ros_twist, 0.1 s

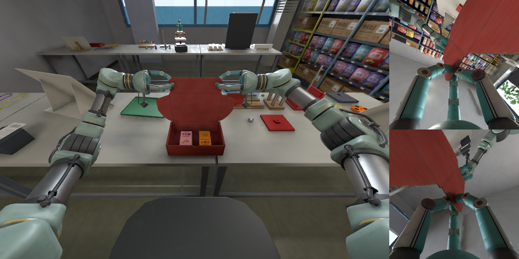R 647 -102 278, 14 98 -10, -49 16 86, 0, tips 0 -6 145, 8 5 147, -5 3 146. L 649 98 277, 13 -99 -11, 49 16 -85, 0, tips 0 4 145, 10 -6 143, -4 -5 146. Base. Head 0 42. Camera 111 0 510, 73 0 -68, 0 -100 0

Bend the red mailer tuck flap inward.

right_twist: {linear: {x: -0.007, y: -0.001, z: -0.003}, angular: {x: 0.00, y: -0.09, z: 0.02}}
right_gripper: {position: 0.043}
right_thumb: {thumb_x: 0.000, thumb_y: 0.000, thumb_z: 0.000}
right_index: {index_x: 0.000, index_y: 0.000, index_z: 0.000}
right_middle: {middle_x: 0.000, middle_y: 0.000, middle_z: 0.000}
left_twist: {linear: {x: -0.006, y: 0.003, z: 0.002}, angular: {x: 0.00, y: -0.08, z: 0.00}}
left_gripper: {position: 0.039}
left_thumb: {thumb_x: 0.000, thumb_y: 0.000, thumb_z: 0.000}
left_index: {index_x: 0.000, index_y: 0.000, index_z: 0.000}
left_middle: {middle_x: 0.005, middle_y: 0.005, middle_z: -0.010}
cmd_vel: {linear: {x: 0.000, y: 0.000}, angular: {z: 0.00}}
head: {pan: 0.00, tilt: 0.00}
